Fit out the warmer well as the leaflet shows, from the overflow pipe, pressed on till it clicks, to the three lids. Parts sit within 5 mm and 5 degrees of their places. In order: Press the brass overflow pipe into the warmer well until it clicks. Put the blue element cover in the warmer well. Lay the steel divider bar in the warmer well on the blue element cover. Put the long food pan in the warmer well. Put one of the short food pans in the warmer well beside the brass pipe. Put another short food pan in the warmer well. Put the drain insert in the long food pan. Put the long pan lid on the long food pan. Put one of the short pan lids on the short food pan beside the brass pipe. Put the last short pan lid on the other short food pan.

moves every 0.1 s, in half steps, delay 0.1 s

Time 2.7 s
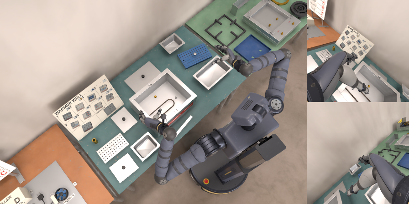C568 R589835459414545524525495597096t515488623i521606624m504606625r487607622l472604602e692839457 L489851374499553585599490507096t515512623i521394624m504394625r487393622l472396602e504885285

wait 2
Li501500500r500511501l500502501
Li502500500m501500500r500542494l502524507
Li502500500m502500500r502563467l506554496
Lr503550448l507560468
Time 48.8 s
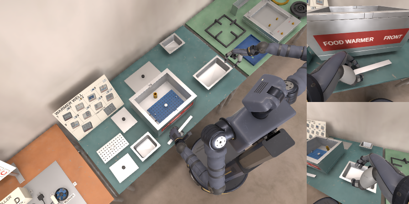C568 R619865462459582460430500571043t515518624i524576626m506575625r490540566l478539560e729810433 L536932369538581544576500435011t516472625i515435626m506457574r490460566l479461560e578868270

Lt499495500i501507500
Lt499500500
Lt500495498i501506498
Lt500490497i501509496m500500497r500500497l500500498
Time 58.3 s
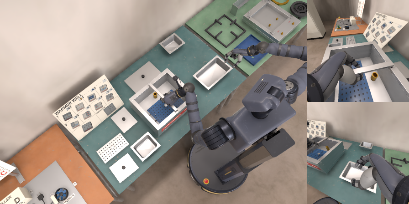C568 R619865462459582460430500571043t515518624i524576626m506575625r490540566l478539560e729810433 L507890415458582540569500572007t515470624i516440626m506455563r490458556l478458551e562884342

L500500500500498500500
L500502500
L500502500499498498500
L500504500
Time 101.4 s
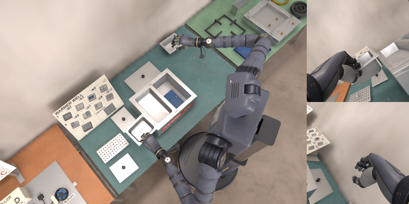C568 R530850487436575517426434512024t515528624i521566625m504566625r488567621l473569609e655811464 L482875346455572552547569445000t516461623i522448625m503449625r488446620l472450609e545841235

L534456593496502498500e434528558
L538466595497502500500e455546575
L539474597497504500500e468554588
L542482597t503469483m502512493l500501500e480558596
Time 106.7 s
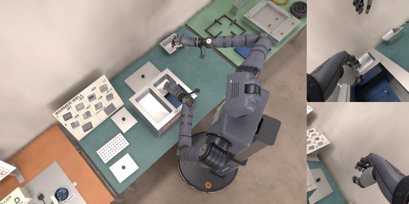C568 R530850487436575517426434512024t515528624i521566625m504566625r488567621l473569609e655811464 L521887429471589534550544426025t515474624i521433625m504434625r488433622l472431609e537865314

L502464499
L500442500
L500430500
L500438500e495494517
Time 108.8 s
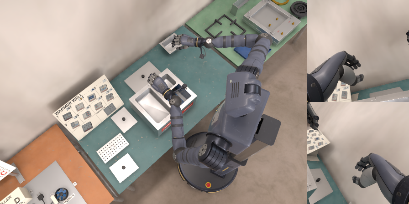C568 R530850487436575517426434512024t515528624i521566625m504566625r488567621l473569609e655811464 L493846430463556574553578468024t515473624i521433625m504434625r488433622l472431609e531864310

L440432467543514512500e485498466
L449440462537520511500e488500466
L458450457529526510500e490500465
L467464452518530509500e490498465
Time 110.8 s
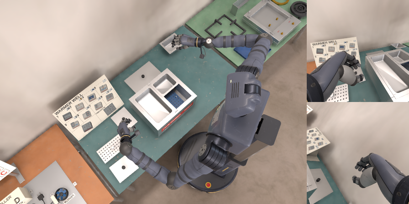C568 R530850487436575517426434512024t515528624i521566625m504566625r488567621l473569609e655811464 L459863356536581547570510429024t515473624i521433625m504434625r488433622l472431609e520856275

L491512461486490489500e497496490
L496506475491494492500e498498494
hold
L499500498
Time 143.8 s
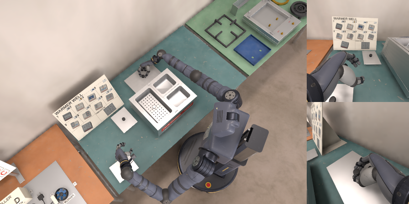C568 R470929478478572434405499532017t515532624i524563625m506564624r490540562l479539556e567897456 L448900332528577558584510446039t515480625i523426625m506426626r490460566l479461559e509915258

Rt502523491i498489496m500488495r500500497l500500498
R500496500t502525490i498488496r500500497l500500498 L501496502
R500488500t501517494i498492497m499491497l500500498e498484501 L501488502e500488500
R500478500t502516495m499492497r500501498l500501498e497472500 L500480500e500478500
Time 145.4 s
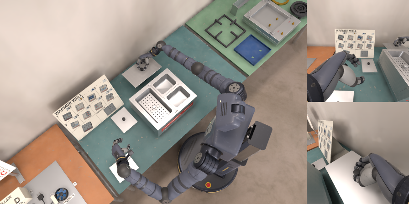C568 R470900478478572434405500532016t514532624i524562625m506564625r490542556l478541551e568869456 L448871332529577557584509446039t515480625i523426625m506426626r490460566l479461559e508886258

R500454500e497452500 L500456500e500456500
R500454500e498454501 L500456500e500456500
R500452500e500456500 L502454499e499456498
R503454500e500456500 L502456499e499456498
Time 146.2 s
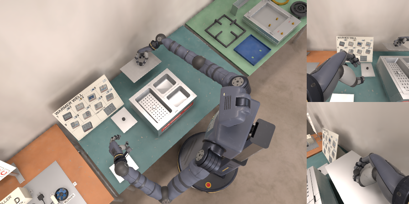C568 R470881478478572434405500532016t515532624i524562625m507564625r490543556l478541551e568850456 L448852332529577557584509446039t515480625i523426625m506426626r490460566l479461559e508867258

R502452499e500456500 L500456500e500456500
R502454499e500454500 L502456499e500456500
R502454499e498454501 L502454499e500456500
R503452500e498454501 L502454499e500456500
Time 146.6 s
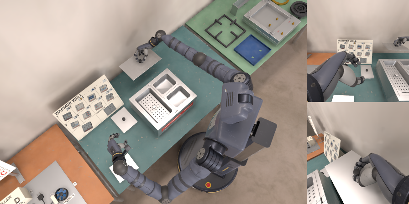C568 R470871478478572434405500532016t515532624i524562625m507564625r490543556l478541551e568840456 L448843332529577558584510446039t515480625i523426625m506426626r490460566l479461559e508858258

R502450499e498454501 L502454499e499454498
R500454500e498454501 L502456499e500456500
R500456500e498454501 L502458499e500458500
R503454500e500456500 L500456500e500458500
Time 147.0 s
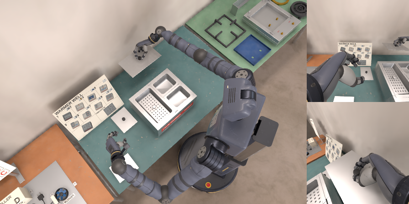C568 R470862478478572434405500532016t515532624i524562625m507564625r490543556l478541551e567831456 L448833332529577557584509446039t515480625i523426625m506426626r490460566l479461559e508848258

R503456500e499456498 L500458500e500456500
R502462499e496454498 L502464499e504460499
R500470497e497462500 L502472499e504468499
R500478500e498474501 L502480499e502478499
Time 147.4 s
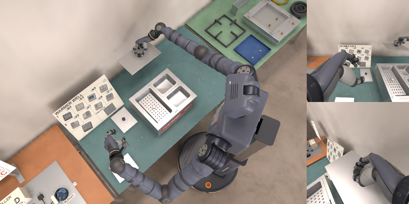C568 R470855478478572434405500532016t515532624i524562625m507564625r490543556l478541551e567824456 L448826332529577558584510446039t515480625i523426625m506426626r490460566l479461559e509841258

R501488502e500488500 L502488499
Re500496500 L500494500
hold
hold
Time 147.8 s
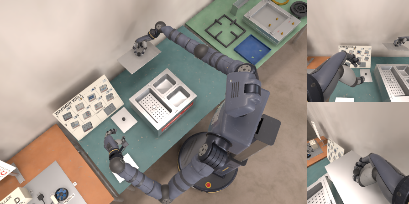C568 R470853478478572434405500532016t515532624i524562625m507564625r490543556l478541551e567820456 L448824332529577557584510446039t515480625i523426625m506426626r490460566l479461559e509838258

hold
R506502485500508500500
R512508467500518500500
R521516450500528500500
R522516441498534501500
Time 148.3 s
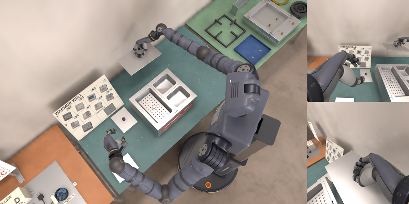C568 R471855474472572437408500540016t515532624i524562625m507564625r490543556l478541551e578833455 L448824332529577558584509446039t515480625i523426625m506426626r490460566l479461559e509838258

R523518433498536501500
R522516428498536501500
R521516427498538501500
R521518427498538501500t505525490m499486493
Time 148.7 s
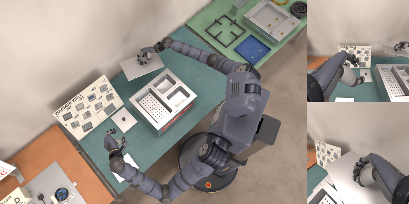C568 R476859460456572447423500563016t515532624i524563625m507564625r490543556l478541551e593846451 L448824332529577558583510446039t515480625i523426625m506426626r490460566l479461559e509838258

R521518427498536501500
R520518430500538500500
R522518431500538500500
R522520431500538500500
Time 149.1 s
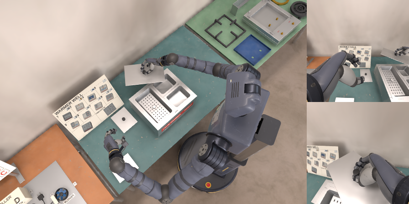C568 R479864446443572461444500583016t517532624i524563625m507563624r490543556l478541551e598858437 L448824332529577557584509446039t515480625i523426625m506426626r490460566l479461559e509838258

R519522431500538500500
R517522429500538500500e499536416
R519522428499538498500e498522440
R520522430499538498500t502525490m499488495e493512457
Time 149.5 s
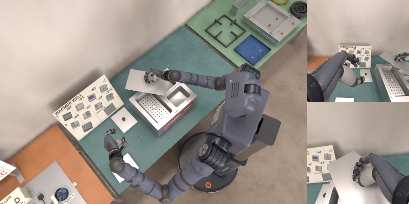C568 R484869432434572478469500595016t517532624i524563625m507563624r490543556l478541551e599866420 L448824332529577558584510446039t515480625i523426625m506426626r490460566l479461559e509838258

R519522431500538500500e488506463
R519524431500538500500e479504468
R517524429500538500500e471500470
R517524429500538500500e462498466
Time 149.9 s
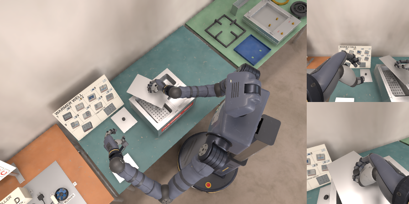C568 R488874418430571498497500600016t517532624i524563625m506563624r490543556l478541551e595867412 L448824332529577557584510446039t515480625i523426625m506426626r490460566l479461559e509838258

R519524431502538499500e463498448
R517524432500538497500e462496441
R513518443499530498500t501525490e465492459
R510512461500520500500e469490484
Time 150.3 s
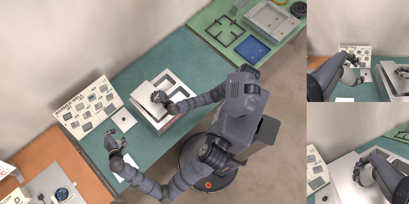C568 R492879404432572517524500597016t517532624i524563625m506563624r490543556l478541551e588866402 L448824332529577558584510446039t515480625i523426625m506426626r490460566l479461559e509838258

R506508479500512500500e479492499
Re485494504
R502500499499502498500
hold
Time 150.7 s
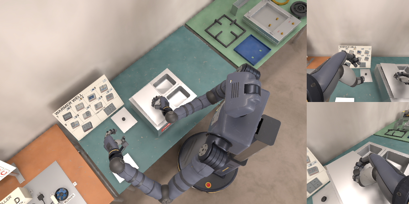C568 R492880401433571522532500595016t515532624i524562625m506563625r490543556l478541551e585865402 L448824332529577558584510446039t515480625i523426625m506426626r490460566l479461559e509838258

hold
hold
R500504500501498494500e493498511
R498512501500496490500e488494517
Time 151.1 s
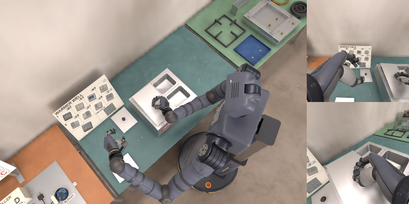C568 R493881400434572522532500595016t515532624i524562625m506563625r490543556l478541551e584865402 L448824332529577558584510446039t515480625i523426625m506426626r490460566l479461559e509838258

R498518504500496490500e488494517
R500520503501498492500e490494513
R500518500501498494500e492496512
R502512499e494496512
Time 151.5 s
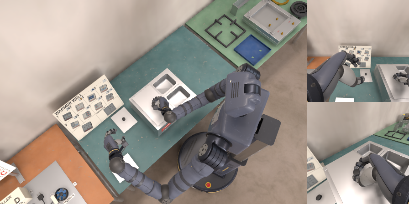C568 R492885401439576521530498595016t515532624i524562625m506563625r490543556l478541551e582864405 L448824332529577558584510446039t515480625i523426625m506426626r490460566l479461559e509838258

R503508500e496498508
hold
hold
R500500500
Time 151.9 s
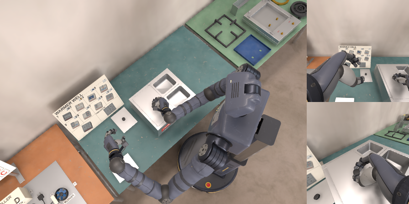C568 R492887401439577521529498596017t516531624i524563625m506564625r490543556l478541551e582864407 L448824332528577558584510446039t515480625i523426625m506426626r490460566l479461559e509838258

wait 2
Rt501513496i499493498m500493498
Rt500501500i500499500m500499500
Rt500499500i500502500m500501500
Rt500498500i500503500m500503500
Rt500497500i500504500m500504500
Rt500492500i500507500m500508500r500499502l500499501
Rt500490500i500509500m500509500r500498504l501497503
Rm500506500r500499503l501498505
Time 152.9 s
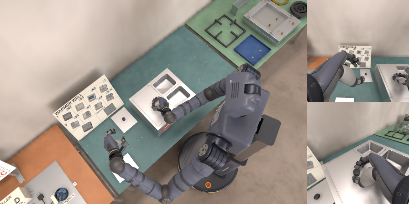C568 R492887401439577521529498596027t516527624i524568625m506569625r490543557l478541551e582864407 L448824332529577558584510446039t515480625i523426625m506426626r490460566l479461559e509838258

Rr500499506
Rl500500502
Rr500499505l500500502
Rr500500502
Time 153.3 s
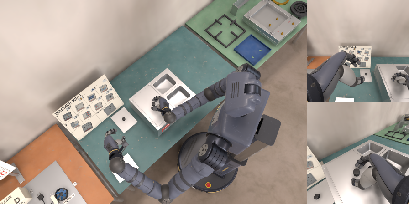C568 R492887401439577521529498596041t515519624i524575625m506575625r490540564l479539556e582864407 L448824332529577558584510446039t515480625i523426625m506426626r490460566l479461559e509838258

Rr500500502l501500502
hold
Rl500500502
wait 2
Re492494509
Re481486528
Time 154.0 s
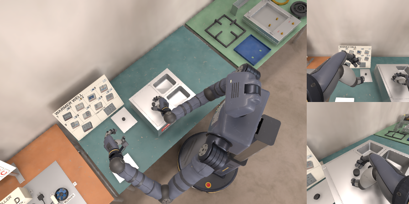C568 R492887401439577521529498596041t515519624i524575625m506575625r490540566l478539559e581863407 L448824332529577558584510446039t515480625i523426625m506426626r490460566l479461559e509838258

Re473480540
Re470476542
R501490502e469474538 L500510497500498500500t500503500i500497501m500497500
R501472502e473478527 L500526490502494499500
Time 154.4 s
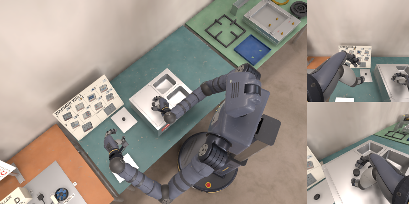C568 R492887401439576521529497596041t515519624i524575625m506575625r490540566l478539559e577860414 L448824332528577558584510446039t515480625i523426625m506426626r490460566l479461559e509838258

R510460512500494500500e496488534 L496548480503488497500i500498500
R527456530500484503500e529494561 L495572471503484497500
R547464552498474504500e560494590 L494588467503480497500
R560474565497468505500e587488607 L495596468502478496500
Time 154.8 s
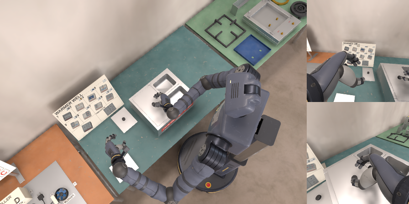C568 R497878406436576514519498598041t515519624i524575625m506575625r490540566l478539559e580856429 L447839326523574563589509456045t515483625i523423625m506423626r490460566l479461559e519846255

R566486572498466507500e606476612 L495598468502478496500
R570492574498466507500e618460611 L495598465505478496500
R573496572498466507500e628442608 L493598462505478496500
R575498571498466507500e634424600 L493598462502476496500
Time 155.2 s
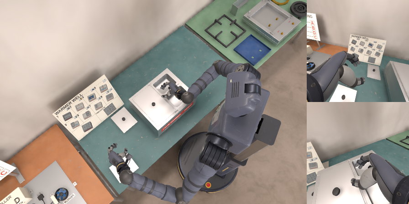C568 R510876420432573498497500600041t515519624i524575625m506575625r490540566l478539559e598852447 L445857320516572567595507470045t515483625i523423625m506423626r490460566l479461559e529852255

R578498571498466507500e637404587 L491598463502476496500
R581496571498466507500e634384574 L492598465505478496500
R585494567498468507500e626368558 L492598465505478496500
R587490561498470507500 L492598465502478496500
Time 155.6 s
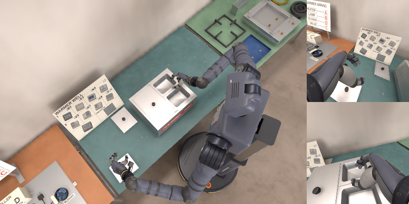C568 R529875435431569477470501595041t515519624i524575625m506575625r490540566l478539559e632825468 L443881312505569572599505488045t515483625i523423625m506423626r490460566l479461559e542859259

R588484555498470507500 L492600465502478496500
R590478548497470505500 L492600465503478497500
R573480533497476503500 L495580471503482497500
R542488517500486500500 L497544484502488499500
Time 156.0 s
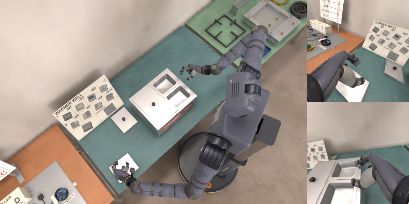C568 R547870445434566463451501587041t515519624i524575625m506575625r490540566l478539559e649796471 L441901305497568574600502503045t515483625i523423625m506423626r490460566l479461559e546863264

R516494507500494500500 L497518493
R509496505 L497514497499498498500
R512496506500498500500e515490493 L497512497499498498500e497500503
R515494506e522494490 L500512497500496500500e502504506
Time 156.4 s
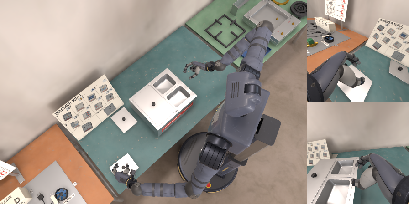C568 R550870446436566461448501586041t515519624i524575625m506575625r490540566l478539559e651791470 L441904303495568573600501506045t515483625i523423625m506423626r490460566l479461559e546863265

R515492509501496502500e529496485 L501512494e502504506
R518494503498496501500e536500481 L501512494500498500500e498502504
R518494503497496503500e538502477 L499510496500498500500
R517494502e538502477 L499512498502496499500
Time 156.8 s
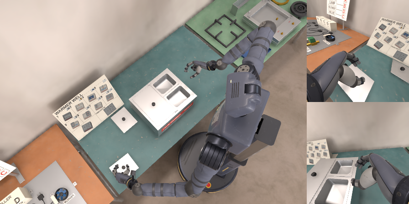C568 R552869447436566460447500585041t515519624i524575625m506575625r490540566l478539559e655790468 L441907302493568573600501508045t515483625i523423625m506423626r490460566l479461559e547864267

R516494500497496503500e534504478 L499512496
R514494502e526502481 L499512496500498500500
R513496503500498500500 L499512496500498500500
R511496504500496500500 L499512496500496500500
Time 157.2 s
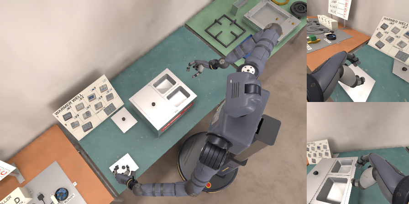C568 R555867447436565458445500584041t515519624i524575625m506575625r490540566l478539559e661791464 L440909302492567574600501510045t515483625i523423625m506423626r490460566l479461559e546864268

R511496504 L499512496
R517492505500496503500 L499520493500496497500
R525488506500494503500 L498530488502494499500
R524488504 L500526490502494499500
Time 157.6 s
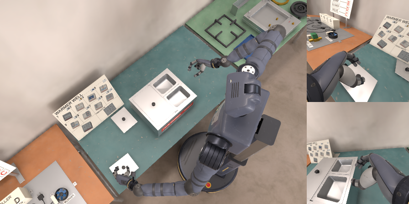C568 R559866448437564456442500582041t515519624i524575625m506575625r490540566l478539559e667790460 L440914300490567574599500513045t515483625i523423625m506423626r490460566l479461559e546865269

R514492502500498500500e524502478 L499512496
hold
hold
R500500503
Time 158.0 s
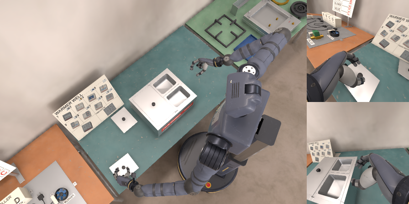C568 R561865448438564455441500581041t515519624i524575625m506575625r490540566l478539559e670790457 L440915300489566574599500514045t515483625i523423625m506423626r490460566l479461559e546865269

hold
hold
L501510504
L498526510498500501500
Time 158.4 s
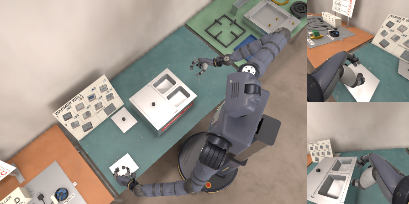C568 R561865449438564455441500581041t515519624i524575625m506575625r490540566l478539559e671790457 L440916300489567574599500514045t515483625i523423625m506423626r490460566l479461559e546865270

L495542517
L497552518t500497500i500502500m500502500
L497548515t500488500i500510500m500511500
L499536508t500487500i500512500m500513500
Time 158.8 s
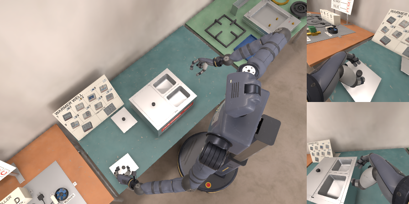C568 R561865449438564455442500581041t515519624i524575625m506575625r490540566l478539559e671790457 L439925303489567574599500514042t515481625i523424625m506424626r490460566l479461559e543866274

L500520503t500487500i500512500m500513500
Lt500498499i500502500m500502499
L500502500t501491497i500503499m500503498r500500499l500499499
Lt502481493i499507497m500508496r500500497l501499498
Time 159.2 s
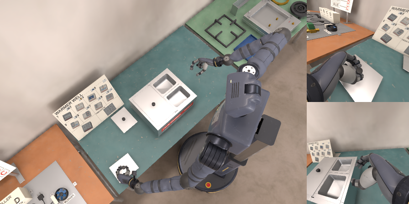C568 R561865449438564455442500581041t515519624i524575625m506575625r490540566l478539559e671790457 L439928304489567574599500514020t515470624i524436625m506435625r490460566l479461559e540866277

Lt502473490i498512496m499513495l501499497
Lt502475490m499513494r500500497
Lt502475490i498512496m499514494r500500497l500500498
Ll500500498
Lr500500497l500500498
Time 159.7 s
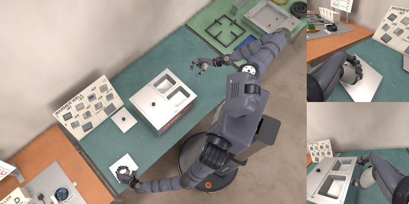C568 R561865449438564455442500581041t515519624i524575625m506575625r490540566l478539559e671790457 L439928304489567573599500514016t515468624i523437625m505436625r491460561l479460555e540866277

L500486500l500499498
L501466502r500500497l500499498
L509442518
L524426542t502481493i499509497m501512495r499499498l500499498
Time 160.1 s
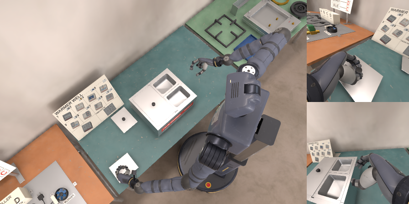C568 R561865449438564455441500581041t515519624i524575625m506575625r490540566l478539559e671790457 L440922305489567573599500515016t515467623i523437625m505436625r491460558l479459553e544866274

L534420565t502482494m501511496
L538422572t501481493i500504499m500514494e553512519
L539426574500498500500t501478491i499505498m499516493r500499499e547512526
L539428577e541506516
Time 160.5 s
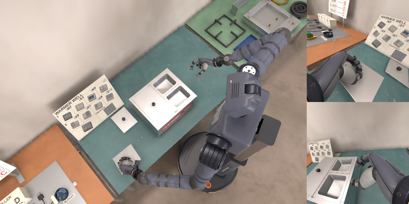C568 R561865449438564455442500581041t515519624i524575625m506575625r490540566l478539559e671790457 L447906320489568573599500515012t516466623i523442623m505435625r490459557l478458551e556868276

L541432580t501477491i499507498m500518492r500499499e531502506
L543436581r500499499e523500500
L544440583503500500500e516500497
L546444586e510500500
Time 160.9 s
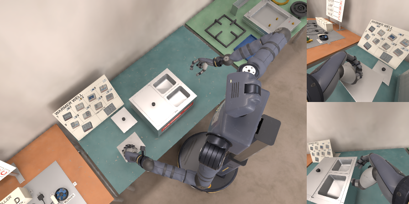C568 R561865449438564455442500581041t515519624i524575625m506575625r490540566l478539559e671790457 L456892337488568573599501516012t516465623i524442624m506435625r490458556l478458551e561869277

R500500500 L548446588e504502505
L548450588500498500500e496502508
L547454590e490504513
L549458592e484504518
